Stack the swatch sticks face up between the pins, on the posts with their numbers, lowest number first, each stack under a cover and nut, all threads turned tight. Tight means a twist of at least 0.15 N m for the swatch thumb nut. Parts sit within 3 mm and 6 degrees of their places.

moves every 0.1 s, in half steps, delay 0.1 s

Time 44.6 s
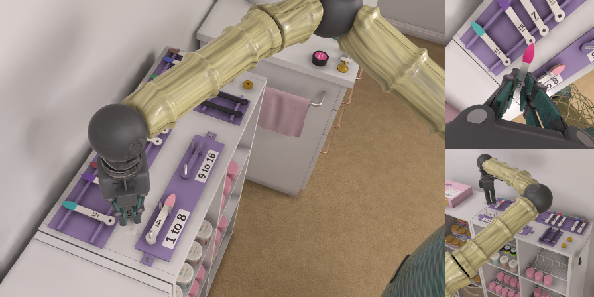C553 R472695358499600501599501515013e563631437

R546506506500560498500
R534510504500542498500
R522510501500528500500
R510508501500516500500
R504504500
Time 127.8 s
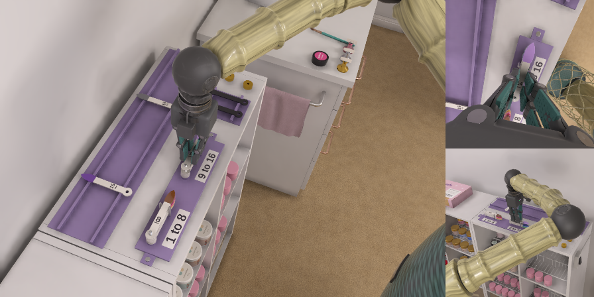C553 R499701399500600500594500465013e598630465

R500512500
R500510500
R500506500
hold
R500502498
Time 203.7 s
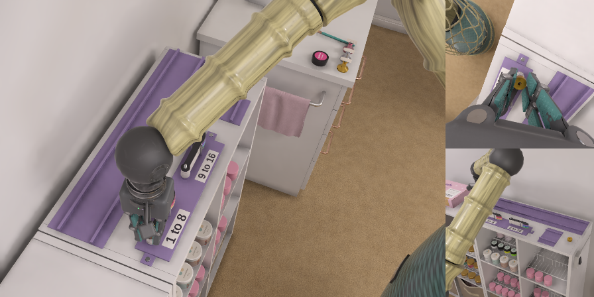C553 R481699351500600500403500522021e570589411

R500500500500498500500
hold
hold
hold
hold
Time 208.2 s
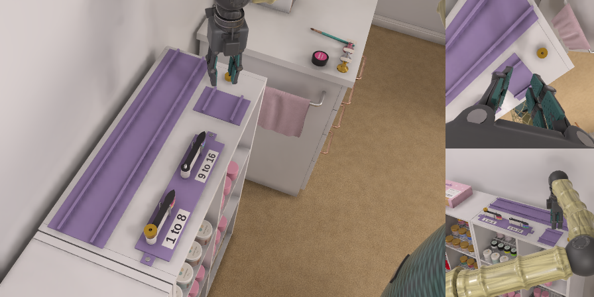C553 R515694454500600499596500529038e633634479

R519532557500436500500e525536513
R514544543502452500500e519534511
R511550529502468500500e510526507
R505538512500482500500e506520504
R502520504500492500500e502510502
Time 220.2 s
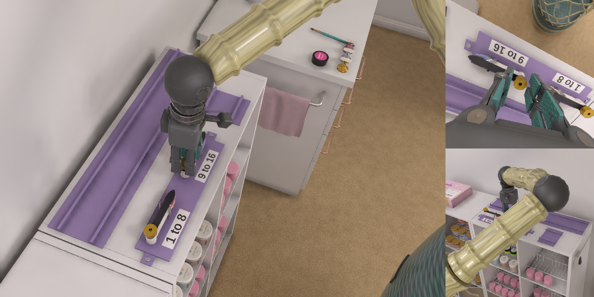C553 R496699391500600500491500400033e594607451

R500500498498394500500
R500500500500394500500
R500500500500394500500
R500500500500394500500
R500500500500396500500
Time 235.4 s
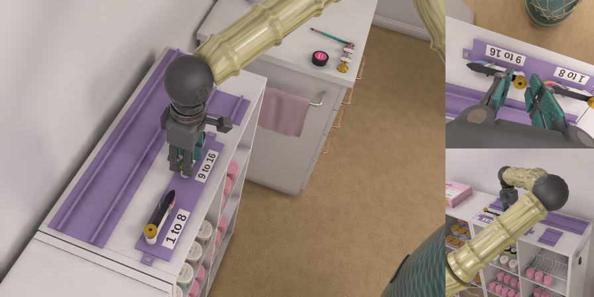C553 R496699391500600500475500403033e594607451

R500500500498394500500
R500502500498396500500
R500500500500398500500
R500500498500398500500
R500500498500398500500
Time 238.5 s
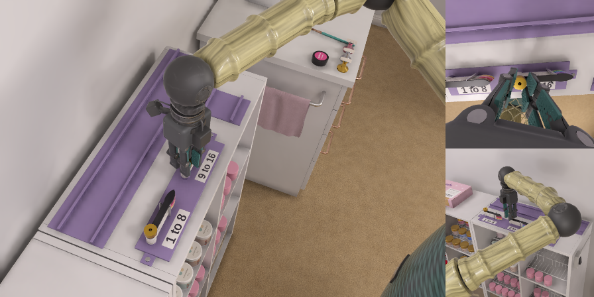C553 R496699391500600500573500568021e592631462

R500500500500602498500
R500500500500602498500
R500500500502604500500
R500500500502604500500
R500500500500602500500e503472488
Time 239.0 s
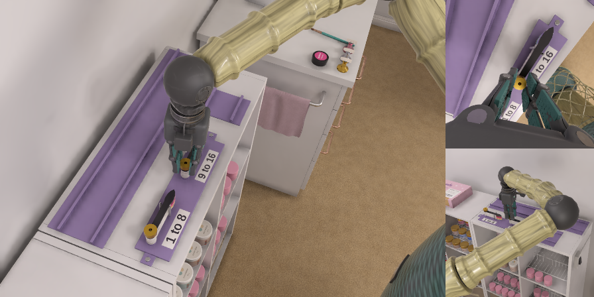C553 R496699391500600500597500477021e593623459

R500500500500602500500
R500500500500602498500
R500500500500602498500
R500498500502606500500
R500498500502606500500
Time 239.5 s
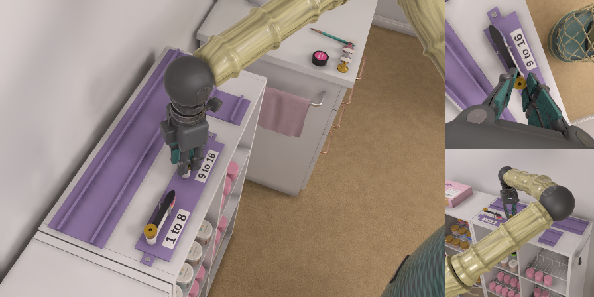C553 R496699391500600500536500407021e594614455

R500498500502608498500e499462478
R500498500502608498500
R500498500502594500500
R500498500502566500500
R500498500500544500500
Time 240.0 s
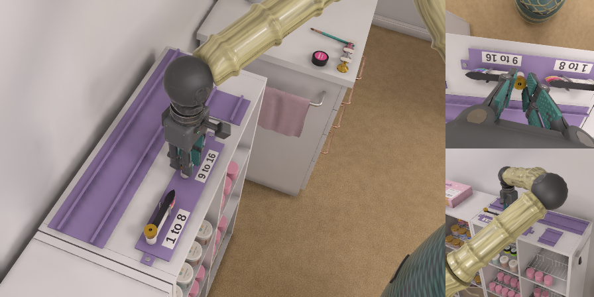C553 R496699390500600500442500418021e594604449

R500498502500536500500
R500498502502534500500
R500498500502536500500
R500498500500542500500
R500498500500568500500
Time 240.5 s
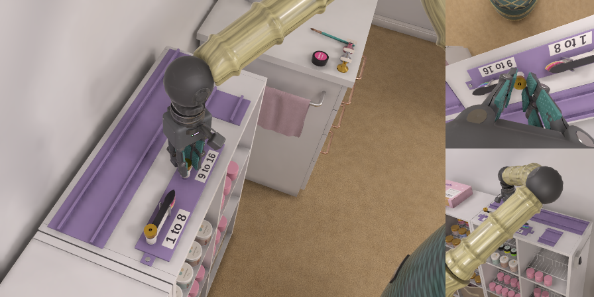C553 R496699390500600500416500446021e594599445

R500498500502594500500
R500498500502608498500
R500498500500608498500
R500498502502580498500
R500498502502552498500
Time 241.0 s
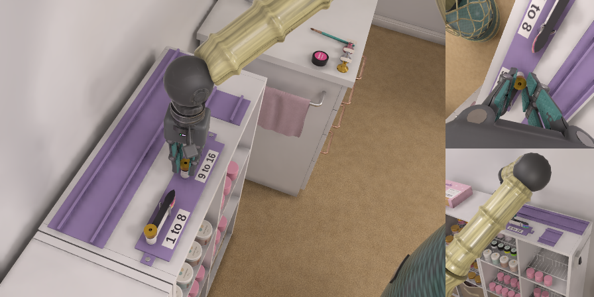C553 R496699390500600499404500527021e593588435

R500498502502540500500
R500498502502538500500
R500498502502538500500
R500498502500534500500
R500498502500520500500
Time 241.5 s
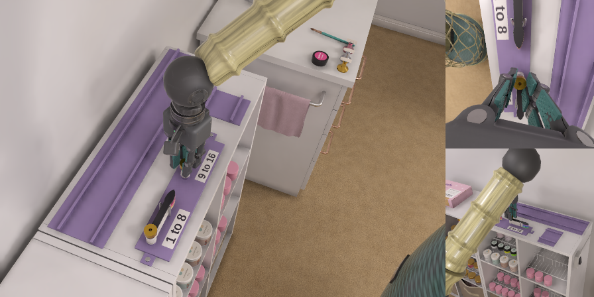C553 R496699390500600500424500565021e593581428

hold
hold
R500500500500500500500
hold
hold
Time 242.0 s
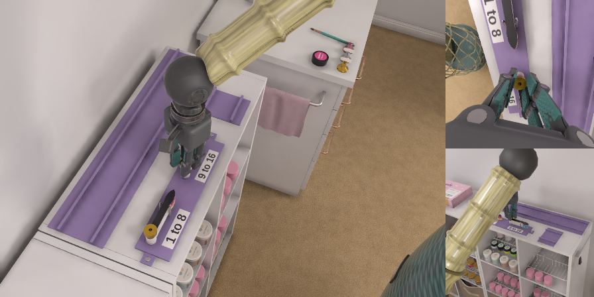C553 R496699390500600500431500572021e593580427

hold
R500500500500500500500
hold
hold
hold
R500500500500500500512
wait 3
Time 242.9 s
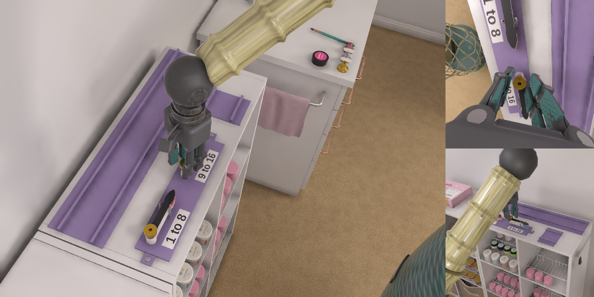C553 R496699391500600500431500572033e593580426

R500500498500498500500
R500498500500470500500
R500498500500426500500
R500500502500398500500
R500500502500392500500
R500500500500392500500
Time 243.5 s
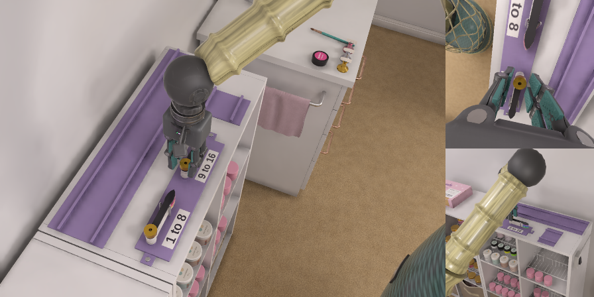C553 R496699391500600500405500532033e593587434

R500500498500392500500
R500500500500392500500
R500500500500392500500
R500502498500392500500
R500502498500392500500
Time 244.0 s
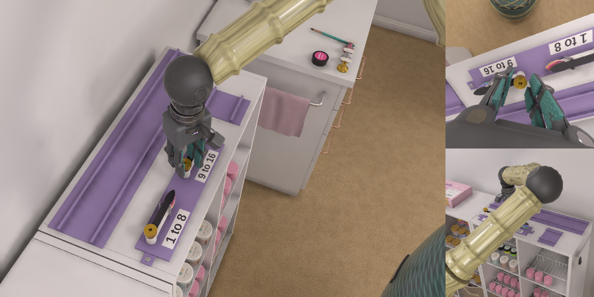C553 R496699391500600500424500436033e594600446

R500500500498392500500
R500500500498394500500
R500500500500398500500
R500500498500398500500
R500500498500396500500
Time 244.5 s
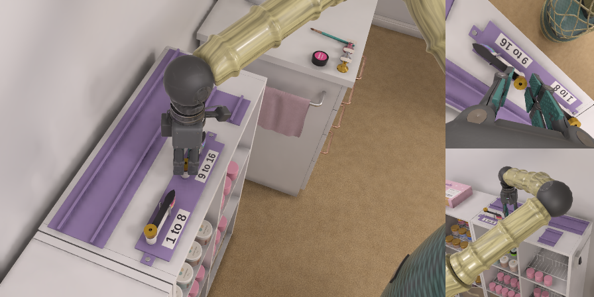C553 R496699391500600500514500401033e594612454

R500502498500396500500
R500500500500398500500
R500500500500396500500
R500500500498396500500e497540516
R500502498498398500500
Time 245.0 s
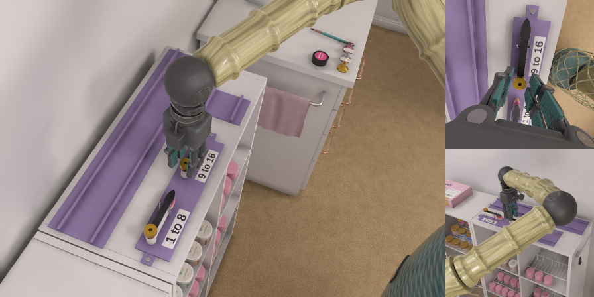C553 R496699391500600500590500457033e593621458

R500502500500398500500
R500500498500396500500
R500498498500396500500
R500500500500398500500
R500500500500398500500e496532508
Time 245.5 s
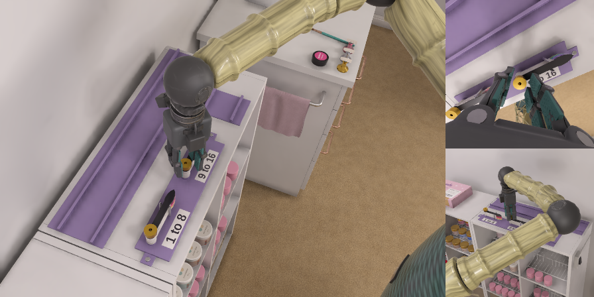C553 R496699391500600500586500552033e592630462

R500502500500396500500
R500500500500398500500
R500500498500416500500
R500500498500438500500
R500500500500460500500
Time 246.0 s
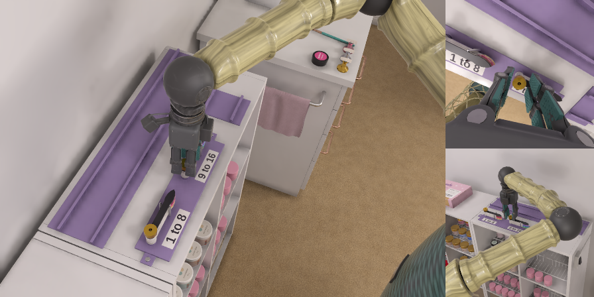C553 R496699391500600500510500599033e592637463

R500500500500480500467
hold
hold
R500500500500500500500
hold
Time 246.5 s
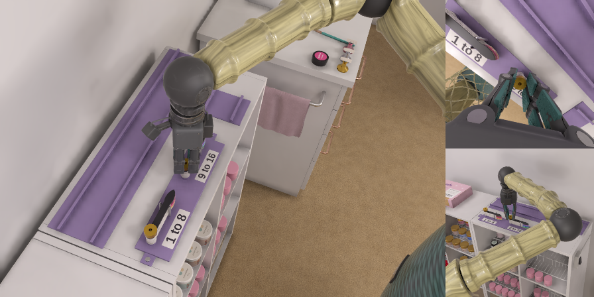C553 R496699391500600500491500600021e591638464

hold
R500500500500542500500
R500500500500586500500e500486496
R500500500502600500500
R500500500502600500500
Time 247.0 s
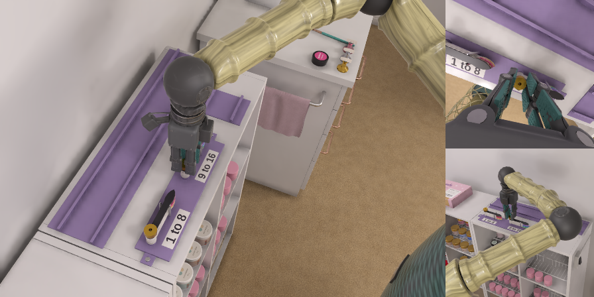C553 R496699391500600500532500595021e592636463

R500500500500602500500
R500500500500602500500
R500500500500594500500e502480494
R500500500500568500500
R500500500500546500500
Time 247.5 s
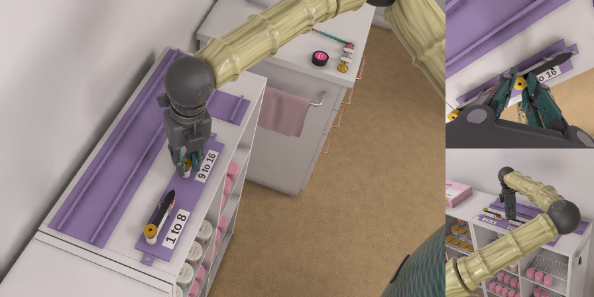C553 R496699391500600500594500533021e592630461

R500500500500536500500
R500500500500534498500
R500500500500534498500
R500500500500532500500
R500500500502544500500
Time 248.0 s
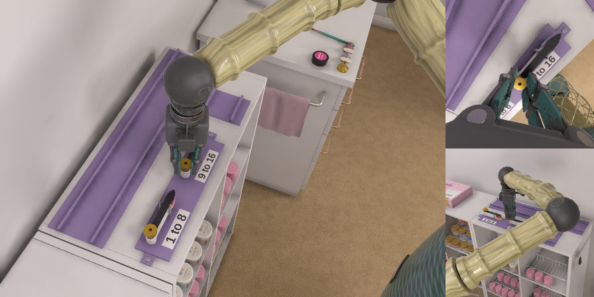C553 R496699391500600500600500499021e593627460

R500500500502572500500
R500500500500596500500
R500500500500604500500e503470488
R500498500502606500500
R500498500502606498500
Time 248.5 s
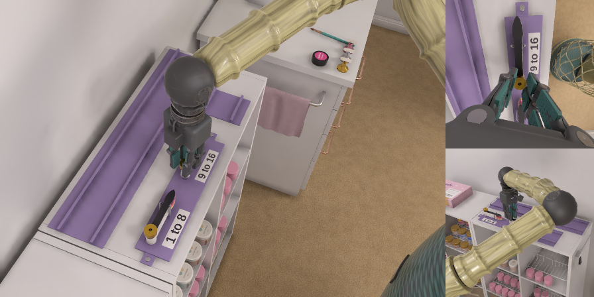C553 R496700391500600500570500429021e593620458

R500498500500606498500
R500498500500606500500
R500498500502604500500e503464482
R500498500502604500500
R500498500500606500500
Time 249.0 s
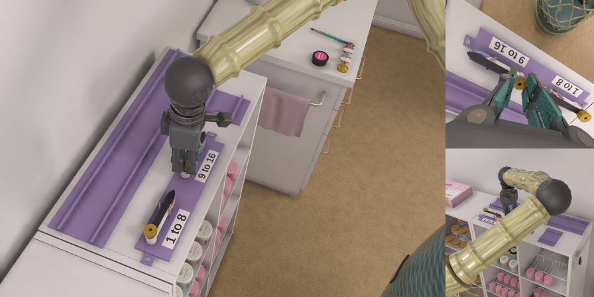C553 R496700391500600500478500402021e593610453

R500498500502600500500
R500498500502584500500
R500498500500570500500
R500498500500554500500
R500498502502542498500
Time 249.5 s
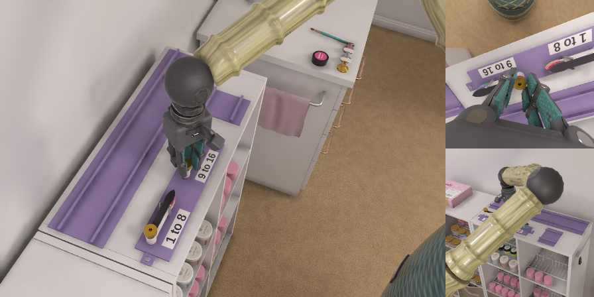C553 R496700390500600500414500449021e594600446

R500498500502536498500
R500498500500534500500
R500498500500532500500
R500498500502530500500
R500498500502530500500
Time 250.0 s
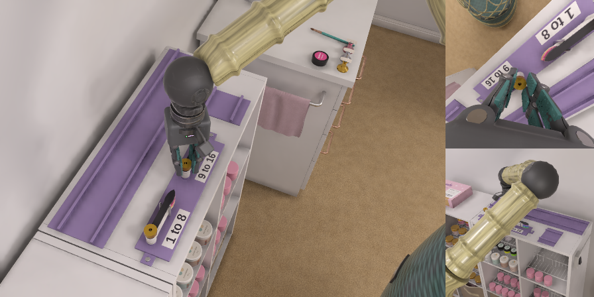C553 R496700390500600500402500480021e594595442

R500498502500532500500
R500498502500532500500
R500498502500532500500
R500498500502532500500
R500498500502532500500
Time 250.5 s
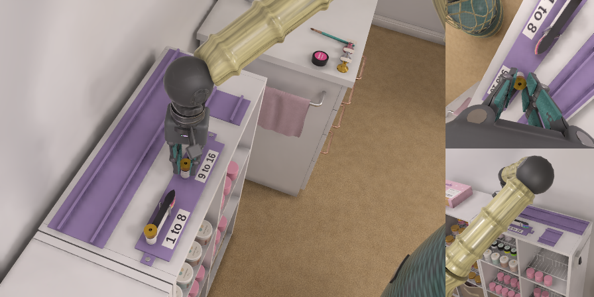C553 R496700390500600500401500511021e594591439

R500498500500532500500
R500498502500530500500
R500498502500530498500
R500500500500496500500
hold
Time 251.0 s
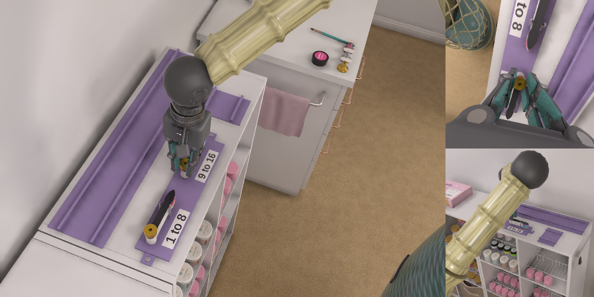C553 R496700390500600499407500536021e593587435

hold
hold
hold
R500500500502504500500
R500500500502510500500
R500500500500512500500
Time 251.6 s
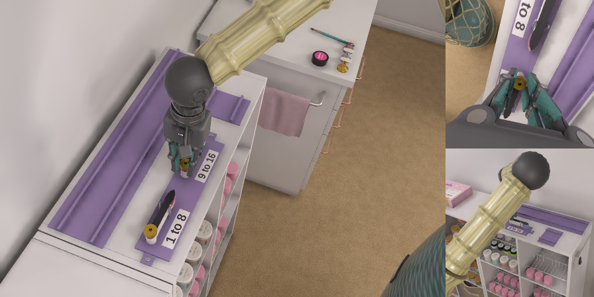C553 R496700390500600500405500531021e593587435

R500500500500510500500
hold
hold
R500500500500502498515
hold
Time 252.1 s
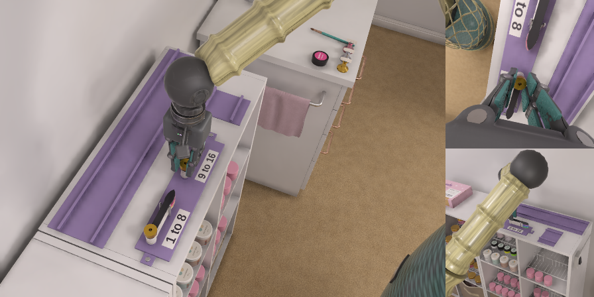C553 R496700390499600500407500537021e593587434

R500500500500502500500
hold
R500496500
R500482500
R502464498500500500509
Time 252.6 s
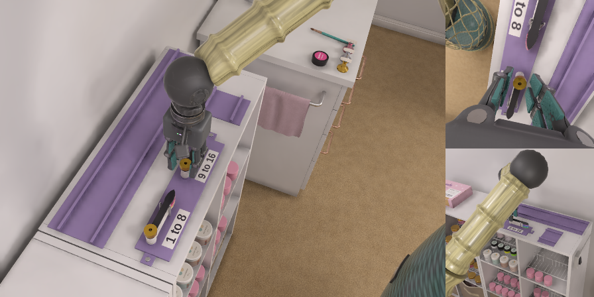C553 R496699391500600500407500537036e593586434

R506440494
R515422489500500500531
R533416478
R552418467500500500539
R566428457
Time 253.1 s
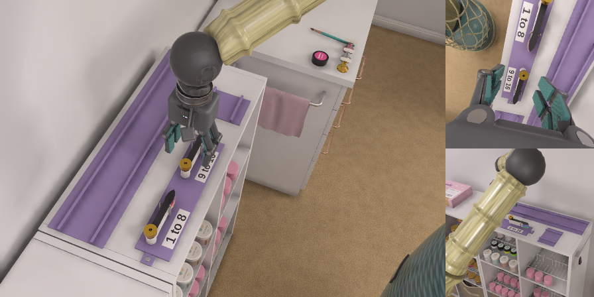C553 R500683388500600500407500538070e602579433

R575440452500500498531
R575458452
R568472456
R552484467e534484498
R533490478e520494501
